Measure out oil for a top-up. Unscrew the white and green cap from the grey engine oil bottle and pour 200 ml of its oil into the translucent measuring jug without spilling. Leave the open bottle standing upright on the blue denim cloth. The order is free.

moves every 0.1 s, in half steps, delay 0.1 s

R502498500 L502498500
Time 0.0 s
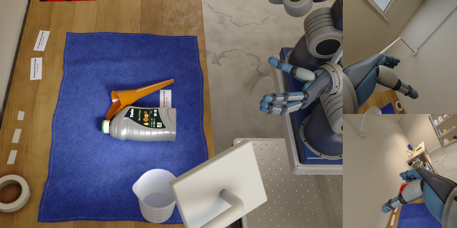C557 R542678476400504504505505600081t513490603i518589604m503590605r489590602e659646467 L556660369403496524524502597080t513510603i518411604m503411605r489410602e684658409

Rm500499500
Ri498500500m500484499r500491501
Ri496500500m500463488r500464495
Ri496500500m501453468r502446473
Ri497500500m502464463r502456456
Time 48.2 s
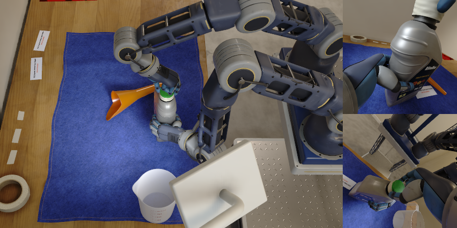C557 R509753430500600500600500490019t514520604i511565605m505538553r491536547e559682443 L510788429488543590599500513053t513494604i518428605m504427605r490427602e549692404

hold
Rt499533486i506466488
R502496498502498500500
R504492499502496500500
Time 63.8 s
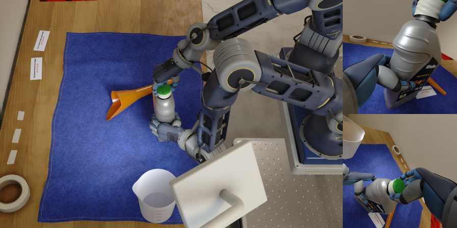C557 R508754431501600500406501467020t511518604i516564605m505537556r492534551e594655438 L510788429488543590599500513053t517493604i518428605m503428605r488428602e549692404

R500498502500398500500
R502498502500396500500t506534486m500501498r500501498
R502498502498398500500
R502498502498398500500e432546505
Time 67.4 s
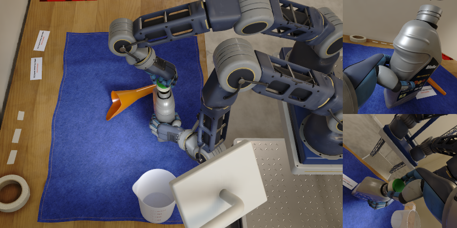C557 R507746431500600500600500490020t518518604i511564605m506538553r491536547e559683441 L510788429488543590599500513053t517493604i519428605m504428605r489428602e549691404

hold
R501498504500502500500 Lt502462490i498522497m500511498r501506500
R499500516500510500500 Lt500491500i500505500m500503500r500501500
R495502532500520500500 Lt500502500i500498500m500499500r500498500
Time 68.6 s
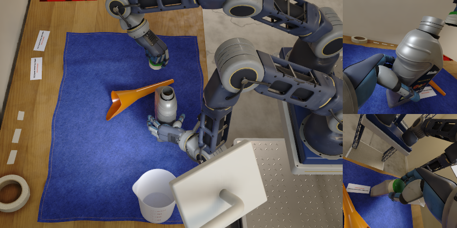C557 R501748455500600500583500444021t513518604i512565605m506538553r491536547e555681456 L510785426488542590599500513080t514515602i518411604m504410605r489411602e550689402

R487504567500538500500 L508438451500498502500t500497501
R485504564500538502500t501533487i506465487 L509428459497496504500e540442490
R485504564500538502500 L506410473495494505500e554428505
R485506564500538500500 L507396485495492507500e569418513
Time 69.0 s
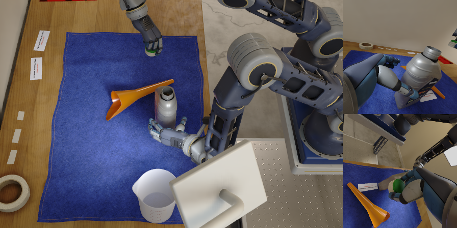C557 R497750470500600500563500423021t513518604i511565605m506538553r491536547e553682465 L512772416486543589599501515080t513511603i518412605m504410605r489410602e557678398

R489510557500538500500 L505390495494490509500
R491518545500538502500 L504390501494490511500
R495526532500538502500 L504390501494490511500
R497534520500538500500 L504390501494490509500
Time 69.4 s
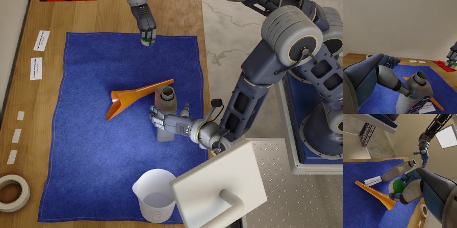C557 R494752482500600500539500408021t511518604i511565605m506538553r491536547e552683472 L512749414477545586597508521080t513511603i518412605m504410605r489410602e574660401

R500538510500538500500 L504390501492490509500
R501542506500538500500 L504390501492490511500
R501542504500538500500 L504390501494488511500
R501542504500538500500 L506390499494488511500
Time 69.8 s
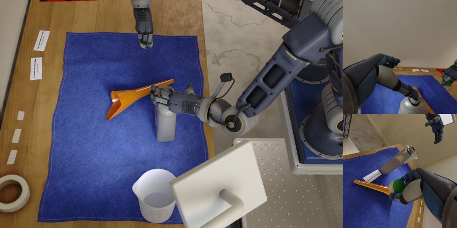C557 R494761485500600500511500401021t511518604i511565605m506538553r491536547e552683473 L512726414467548581594517528080t513511603i518412605m504410605r489410602e597647403

R501542504500538502500 L511390496492488511500
R501542506502538502500 L520394489492488511500
R501542506502538500500 L536400478491486515500
R501542504500540500500 L548408465489482516500
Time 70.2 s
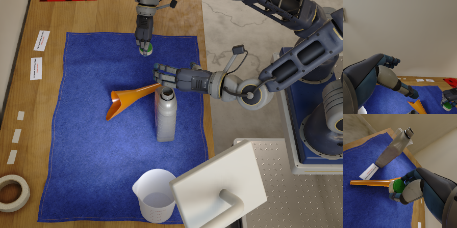C557 R493771486500600500482500402021t511518604i511565605m506538553r491536547e552683472 L514702412456549575590526536080t513511603i518412605m504410605r489410602e621641403

R501542504500538500500 L560418457489480516500
R501542504500538500500 L567426452489482516500
R499542504500538502500 L567428450487482518500e608520493
R499542506500538502500 L567428450487480518500
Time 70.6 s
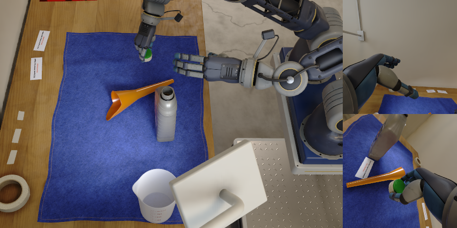C557 R493781487500600500454500411021t511518604i511565605m506538553r491536547e551684471 L525684403440548564580540545080t513511603i518412605m504410605r489410602e646642401

R501542506500538500500 L569430452489480516500
R501542504500538500500 L569430450489482516500
R501542504500538500500 L567428452487482518500
R501542506502538500500 L562432453489482516500
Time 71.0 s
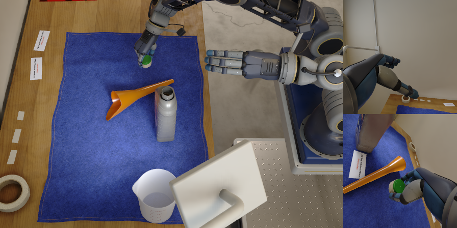C557 R493789488500600499433500426021t511518604i511565605m506538553r491536547e550686471 L537671393427545552569552551080t513511603i518412605m504410605r489410602e668649401

R499542506502538500500 L550446466492486513500
R499544504500538500500 L534464475494490509500
R501546504500536502500 L518482489e513506510
R501544504500530502500
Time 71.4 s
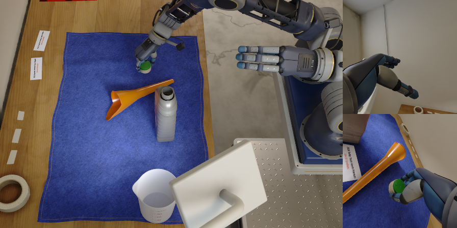C557 R493800490501600500413500451021t511518604i511565605m506538553r491536547e548690469 L549657383417539539555563554080t513511603i518412605m504410605r489410602e679655403

R502538502500516500500
R502530500
R502520500
R502512500
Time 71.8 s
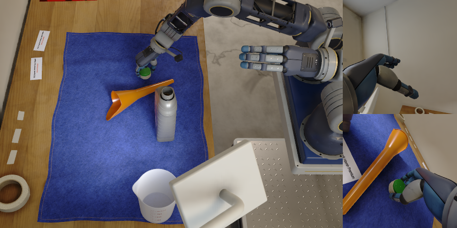C557 R493809490500600500407500464021t511518604i511565605m506538553r491536547e546695469 L550657383416539539555564554080t513511603i518412605m504410605r489410602e679655404

R502506500
hold
hold
hold
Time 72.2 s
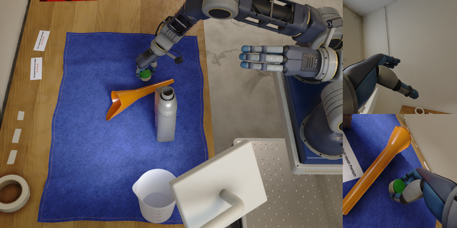C557 R493811490500600500407500463021t511518604i511565605m506538553r491536547e545697469 L550657383416539539555564554080t513511603i518412605m504410605r489410602e679655404

hold
R500498500500502500500t503523493i504476494
Rt501506499i501494499
Rt500499500i500502500
Rt500497500i500504500
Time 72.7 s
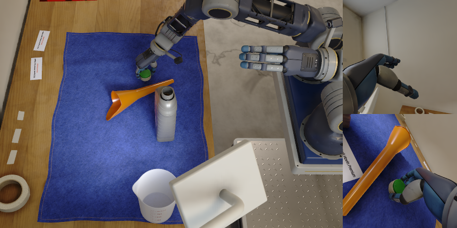C557 R493811490500600500407500464022t511517604i512565605m506538553r491536547e545697469 L550657383416539539555564554080t513511603i518412605m504410605r489410602e679655404

Rt500492499i500506500m500500501r500500501
Rt501484499i500514500m500499504r500499504
Rt502487500i501509500m500500505
Rt501494500i501502500m500500505r500499504
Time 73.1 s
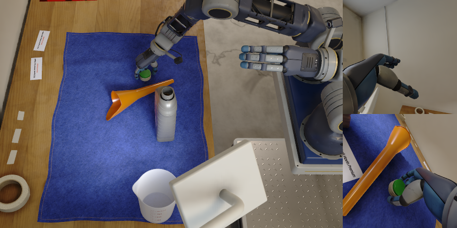C557 R492811490500600500407500464038t511506604i511576605m506537555r492535549e545697469 L550657383416539539555564554080t513511603i518412605m504410605r489410602e679655404

R502490500m500500505r500499504
R502472500r500499504e508484491
R502450500498500500500m500499503r500499503
R507430497488502496500i500499500r500500502
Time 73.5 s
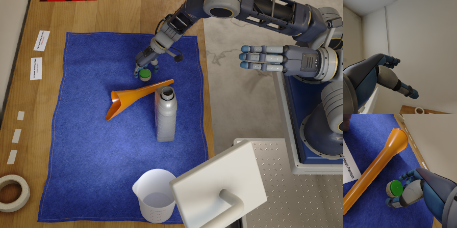C557 R493807490500600499407500464041t512503604i512575605m506537561r492534554e546695468 L550657383416539539555564554080t513511603i518412605m504410605r489410602e679655404

R509422497477504494500t500501501
R509434497469506493500
R511446496465506490500
R511452496465506490500
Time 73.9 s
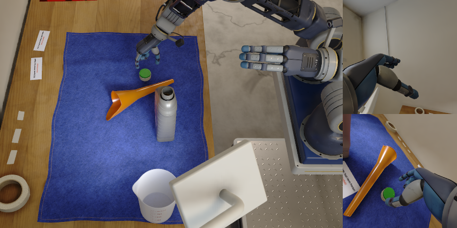C557 R494793489504598481405498468039t512504605i512575605m506536562r492534555e551685473 L550657383416539539555564554080t513511603i518412605m504410605r489410602e679655404

R511452496465508492500
R511452496465508492500
R511452494463506490500
R511458492463506490500
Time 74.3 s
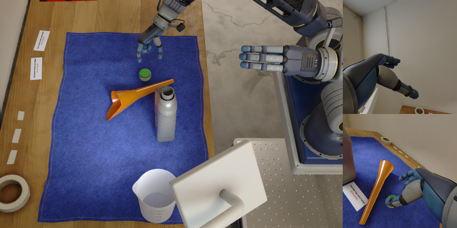C557 R496782487509589456404496474039t512504605i512575605m506536562r492534555e554681480 L550657383416539539555564554080t513511603i518412605m504410605r489410602e679655404

R514462486465506490500e503498519
R516472474465508492500
R519484460465508492500
R520494451463506490500
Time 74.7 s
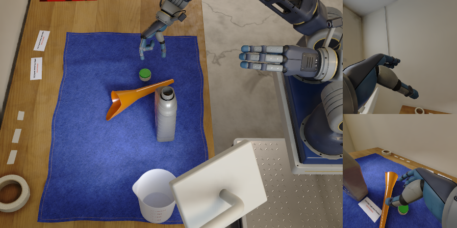C557 R499775482511574434402497480039t512504605i512575605m506536562r492534555e555680485 L550657383417539539555564554080t513511603i518412605m504410605r489410602e679655404

R524500443463506490500
R524504439465508492500
R521502445467508493500
R517500456473504494500
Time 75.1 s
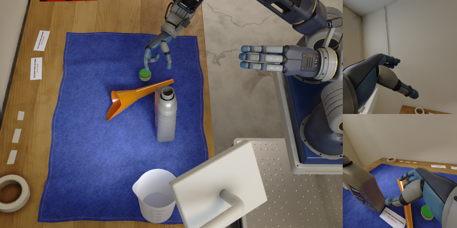C557 R503775469512553416401499486039t512504605i512575605m506536562r492534555e554682487 L549657383417539539555564554080t513511603i518412605m504410605r489410602e679655404

R513500470483502495500
R509500485492502499500
hold
hold
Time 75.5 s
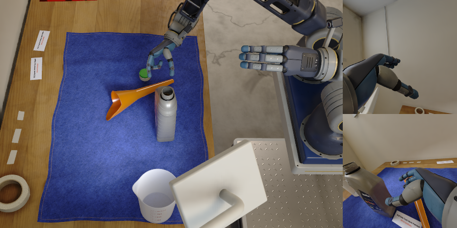C557 R506775463511543410401500488039t512504605i512575605m506536562r492534555e552685488 L550657383416539539555564554080t513511603i518412605m504410605r489410602e679655404

hold
Rt500499500i501501500m500500502
Rt500495500i502505500m499502513r500498507
Rt500490500i503511500m498515532r499504527
Rt501488499i504512499m498542539r498530545
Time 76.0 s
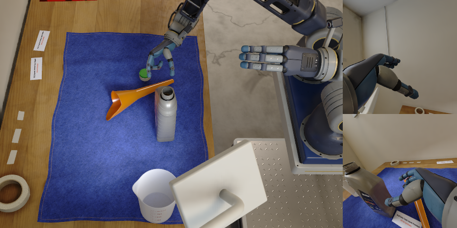C557 R505775463511543410401500488043t512501605i514578605m505537570r492532559e552685488 L550657383416539539555564554080t513511603i518412605m504410605r489410602e679655404

Rt501490498i504509498m499549528r496554538
Rm500535511r498551519
Ri501503499m500519501r501526503
Rr501512498
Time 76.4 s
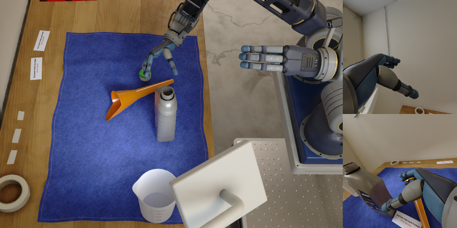C557 R505775463511543410401500488081t513490603i518586605m503584605r488583603e552685488 L550657383417539539555564554080t513511603i518412605m504410605r489410602e679655404

hold
hold
hold
R507512481
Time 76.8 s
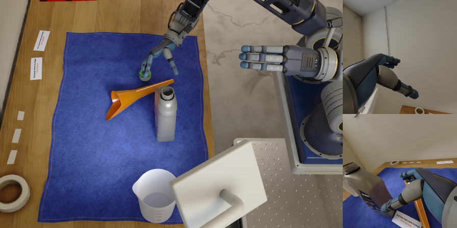C557 R505775463511543410401500488081t513489603i518588605m503589605r489590602e552685488 L550657383417539539555564554080t513511603i518412605m504410605r489410602e679655404

R513526460
R518536442e484522471
R517540432498502500500e481526465
R515536432
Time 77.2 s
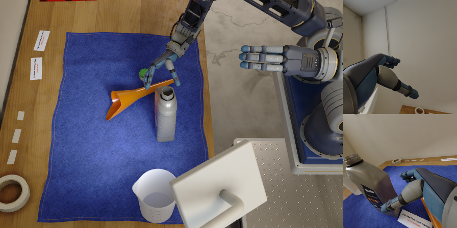C557 R508781454511542410401500488081t513489603i518588605m503589605r489590602e550687485 L550657383417539539555564554080t513511603i518412605m504410605r489410602e679655404

R512528441
R507520455
R505514466
R505506485
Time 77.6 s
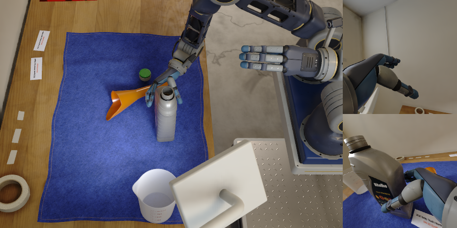C557 R509787442510542410401500488081t513489603i518588605m503589605r489590602e547692479 L550657383416539539555564554080t513511603i518412605m504410605r489410602e679655404

R503500494
hold
hold
R502498500t500509501i501500500m500495500r500494500
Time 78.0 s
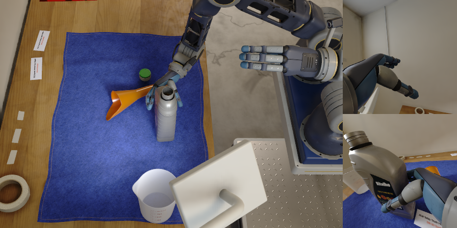C557 R510788441510542410401500489081t513489603i518588605m503589605r489590602e547693477 L550657383416539539555564554080t513511603i518412605m504410605r489410602e680655404

Ri500499500
Rt500508501m500495500r500494500
Rt499506500i500501500m500495500r500494500
Rt500506500m500495500r500494500
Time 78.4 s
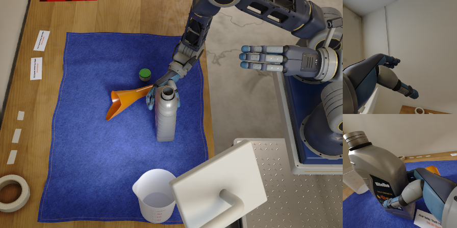C557 R510788441510542410401500489074t513498604i518585606m503584605r489584602e547693478 L550657383416539539555564554080t513511603i518412605m504410605r489410602e679655404

Rt500506500m500495500r500494500
Rt500506500m500495500r500494500
Rt500507500m500495500r500494500
Rt500502500m500495500r500494500
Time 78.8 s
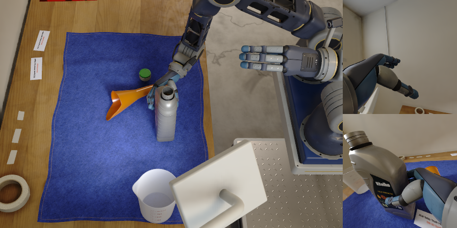C557 R510788441510542410401500488065t513505604i518587605m503578605r489576602e547693478 L550657383416539539555564554080t513511603i518412605m504410605r489410602e679655404

Rm500495500r500499500
Rm500495500
Rt501522498i500489503r500502500
Rt503542490i499476504m500490499
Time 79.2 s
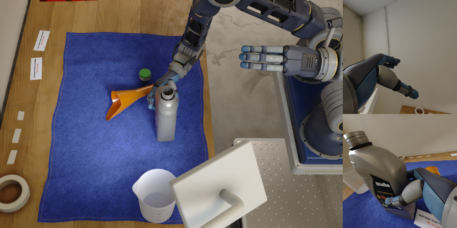C557 R510788441510542410401500488064t513504604i518587605m503574605r489574602e547693478 L550657383416539539555564554080t513511603i518412605m504410605r489410602e679655404

Rt505554478i499467502m500484497
Rt505553478i499472501m500483497r500497500
Rt505554476m500483496r501491500
Rt505553477i500480500r501492500
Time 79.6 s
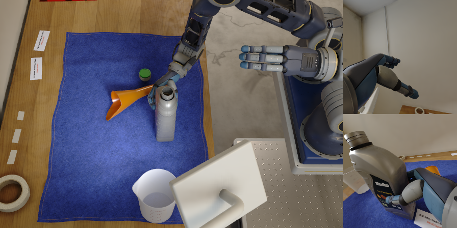C557 R510788441511542410401500488054t513507605i517575608m503573605r489575602e547693478 L550657383417539539555564554080t513511603i518412605m504410605r489410602e679655404

Ri500481500r500499500
Rr500502500
Rt502543487i500486501m501487498r500501500
Rt500515499i500495501m500495500r500499500
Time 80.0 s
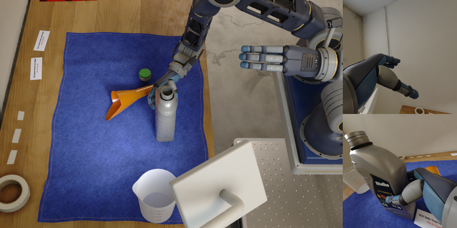C557 R510788441511542410401500488054t513507605i517575607m503574605r489575602e547693478 L550657383417539539555564554080t513511603i518412605m504410605r489410602e679655404

Rt500499500i500501500m500501500r500499500
Rt500497500i500501500m500503500r500502500
Rt500497500i500501500m500505500r500504500
hold
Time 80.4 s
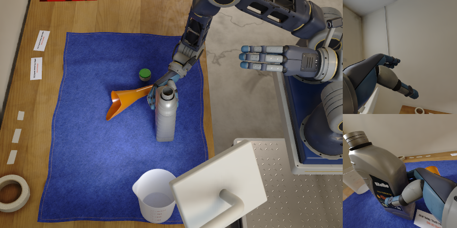C557 R509788441510542410401500489062t513503605i517579607m503575605r489575602e547693478 L549657383417539539555564554080t513511603i518412605m504410605r489410602e679655404

hold
R501498504t501500500
R501498508t500505500i501504499m500498500r500499500
Rt500514500i501500500m500496500
